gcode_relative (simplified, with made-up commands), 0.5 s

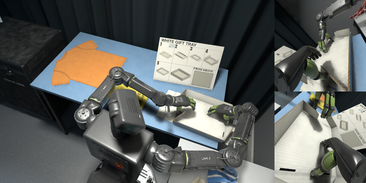R 502 -404 815, 2 3 -100, 20 98 3, 96, tips 15 -12 122, 21 106 124, 4 106 125, -12 107 122, -28 105 102. L 431 -219 869, 26 -34 -90, -54 72 -43, 63, tips 15 -6 125, 21 -85 126, 4 -85 125, -12 -86 122, -28 -86 109. Base. Camera -324 -269 1892, 56 29 -78, 48 -88 1

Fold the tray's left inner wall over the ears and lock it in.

T1 G91 G1 X0.0 Y0.0 Z0.0 A0.0 B0.0 C0.0 S88.0
T2 G91 G1 X-7.1 Y38.6 Z27.6 A-1.1 B-0.6 C-0.3 S60.0
T2 M100 (thumb) -0.1 -1.1 0.0
T2 M100 (index) -0.1 0.6 0.0
T2 M100 (middle) 0.1 -0.2 0.0
